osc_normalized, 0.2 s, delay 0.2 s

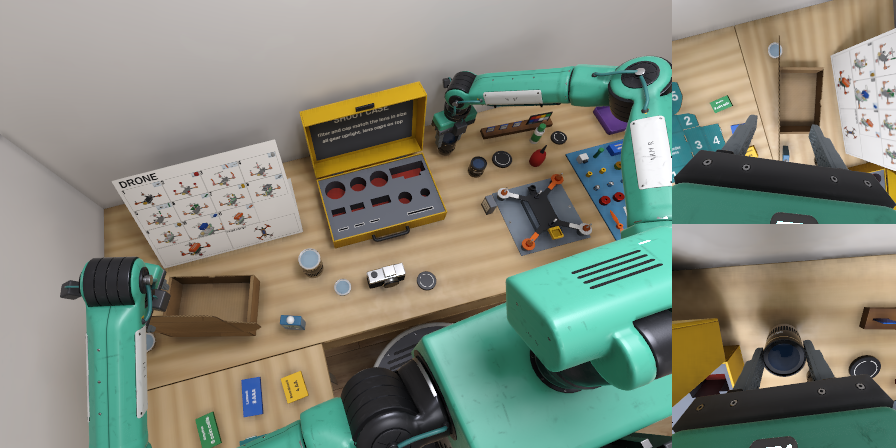R 684 -239 67, 0 -1 -100, 0 -100 1, 53. L 402 583 343, 11 18 -98, 86 -50 0, 72. Base. Camera 98 259 1097, 40 -8 -91, -35 -93 -8

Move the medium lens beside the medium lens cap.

[-0.276, 0.171, 0.104, -0.003, 0.000, -0.001, 0.23, -0.006, -0.001, 0.000, 0.000, 0.000, 0.000, -0.31, 0.000, 0.000, 0.000]
